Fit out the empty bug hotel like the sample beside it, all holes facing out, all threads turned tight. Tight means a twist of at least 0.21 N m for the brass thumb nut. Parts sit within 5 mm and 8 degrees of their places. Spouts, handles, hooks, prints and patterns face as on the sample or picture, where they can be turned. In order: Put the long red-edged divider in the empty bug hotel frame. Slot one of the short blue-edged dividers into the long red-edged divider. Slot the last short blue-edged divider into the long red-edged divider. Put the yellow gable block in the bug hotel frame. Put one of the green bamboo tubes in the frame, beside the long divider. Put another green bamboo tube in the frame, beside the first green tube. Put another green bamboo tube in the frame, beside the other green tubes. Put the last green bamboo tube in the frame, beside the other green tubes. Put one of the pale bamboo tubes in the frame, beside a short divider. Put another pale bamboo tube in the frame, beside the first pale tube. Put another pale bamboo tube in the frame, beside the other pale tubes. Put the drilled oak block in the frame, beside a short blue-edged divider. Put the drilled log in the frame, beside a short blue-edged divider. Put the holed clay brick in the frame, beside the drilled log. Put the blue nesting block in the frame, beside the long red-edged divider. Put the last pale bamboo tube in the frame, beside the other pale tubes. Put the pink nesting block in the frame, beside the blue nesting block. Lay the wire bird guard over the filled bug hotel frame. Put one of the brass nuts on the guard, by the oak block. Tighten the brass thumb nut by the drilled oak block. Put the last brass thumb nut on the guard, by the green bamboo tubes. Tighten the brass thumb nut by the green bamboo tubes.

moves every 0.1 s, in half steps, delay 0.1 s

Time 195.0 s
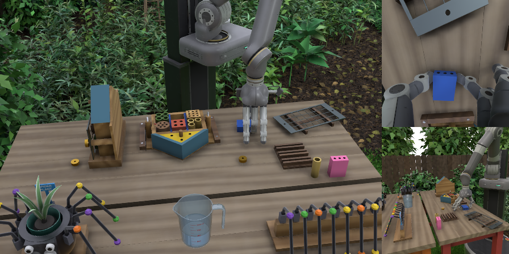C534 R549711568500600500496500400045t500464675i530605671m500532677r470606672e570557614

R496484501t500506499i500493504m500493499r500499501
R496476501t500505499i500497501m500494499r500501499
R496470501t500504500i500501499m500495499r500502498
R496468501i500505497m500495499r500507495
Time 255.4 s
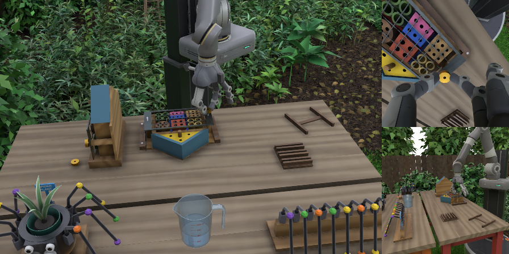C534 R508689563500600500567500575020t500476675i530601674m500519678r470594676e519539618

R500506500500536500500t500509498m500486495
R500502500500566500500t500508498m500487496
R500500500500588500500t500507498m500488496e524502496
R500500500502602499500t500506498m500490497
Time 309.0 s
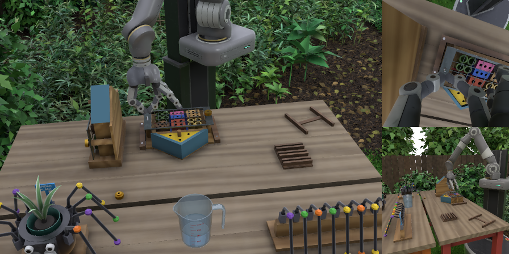C534 R453683557500600500594500533000t500488675i530610668m500508678r470610668e496543612

R511482452497510495500
R522486431494516494500
R526488416491520494500
R527488410490522492500
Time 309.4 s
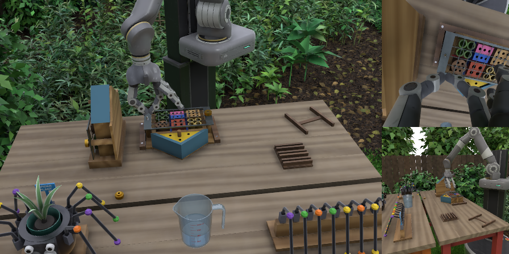C534 R457679544503600496597498524000t500488675i530610668m500508678r470610668e496545608

R525488414490520492500
R523490423491518494500
R518492440492514496500
R513494458493510497500e508508483
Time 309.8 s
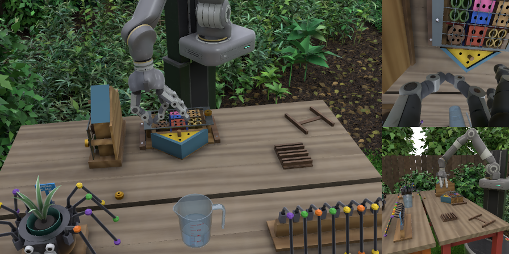C534 R462677526507599489599494509000t500488675i530610668m500508678r470610668e496549601

R506498480496506498500
R503500493
hold
hold
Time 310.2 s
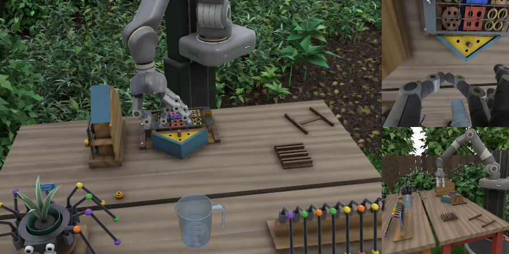C534 R464676521508599487600493505000t500488675i530610668m500508678r470610668e497549600

Rm500498499
Rt500492504i500502498m500508503r500502499
Rt500468510i500507495m500534509r500507495
Rt500445508i500511492m500549507r500511492
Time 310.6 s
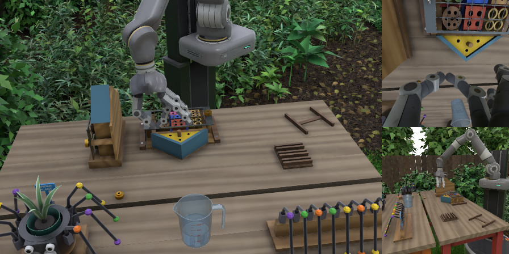C534 R464676521508599487600493506018t500479680i530612666m500520682r470613666e497549600

Rt500434499i500510493m500570497r500512491
Rt500454495i500508494m500551493
Rt500469492i500505496m500532492
Rt500483494m500511496
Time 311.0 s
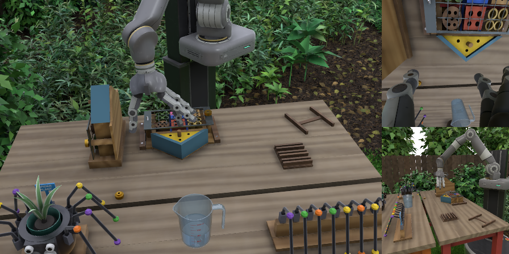C534 R464676522508599487600493506146t500418680i530624658m500587680r470624658e497549600

Rt500488495m500504498
Rt500497497m500498499
R498492497498502501500t500509498m500489499
R493484493497504499500t500510499m500489500
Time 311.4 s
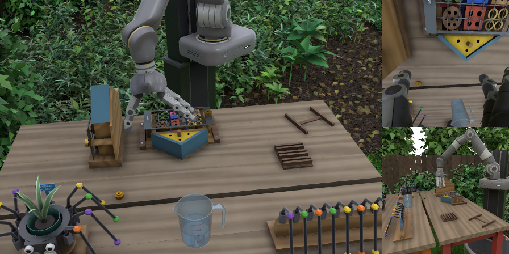C534 R463676521508599487600493505149t500413677i530624657m500585679r470624657e497549600

R488476486497504499500t500511499m500489499
R487474480497506499500t500508500m500489500
R484476475497510499500t500507500m500489500
R479480468496512501500t500506500m500488500
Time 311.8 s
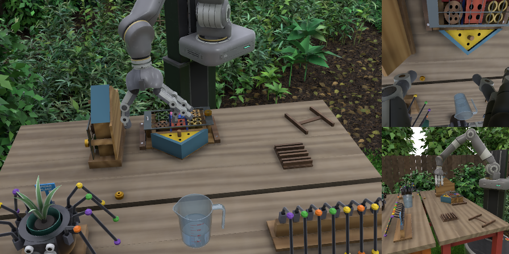C534 R460670517507598484600492500122t500425676i530624657m500570678r470624657e497549600

R477492465494512499500t500506500m500488500
R474504464494512499500t500507500m500488500
R472522461493514500500t500508499m500488500
R473538458493514500500t500509499m500488500
